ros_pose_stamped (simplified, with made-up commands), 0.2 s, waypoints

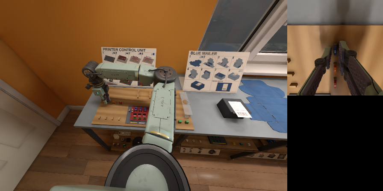R 640 295 45, 0 0 -100, 100 0 0, 15. Base. Head 4 48. Camera 235 5 568, 67 5 -74, 7 -100 0
pose: {position: {x: 0.6396, y: 0.2950, z: 0.0452}, orientation: {x: 0.706, y: 0.708, z: 0.001, w: 0.000}}
gripper: {position: 0.0151}
base: {forward: 0.0000, left: 0.0000, turn_left: 0.000}
head: {pan: 0.069, tilt: 0.839}

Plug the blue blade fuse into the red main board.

pose: {position: {x: 0.6396, y: 0.2950, z: 0.0392}, orientation: {x: 0.706, y: 0.708, z: 0.001, w: -0.001}}
base: {forward: -0.0002, left: 0.0000, turn_left: 0.000}
